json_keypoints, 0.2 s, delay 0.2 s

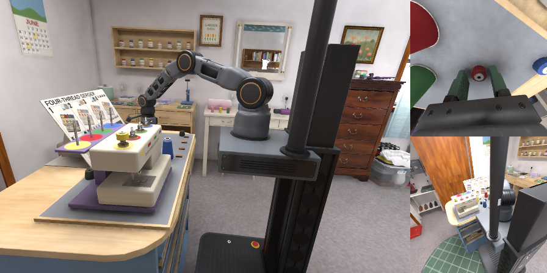R 577 -272 37, -1 1 -100, 65 -76 -1, 44. Base. Camera 179 744 406, 8 -94 -33, -99 -10 5
{"arm": {"points": [578.3, -273.0, 157.0, 556.5, -248.1, 37.3, 598.3, -296.5, 36.7]}, "base": [0.0, 0.0, 0.000]}

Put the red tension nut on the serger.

{"arm": {"points": [577.7, -272.6, 143.1, 556.3, -248.4, 23.2, 598.0, -296.8, 23.0]}}
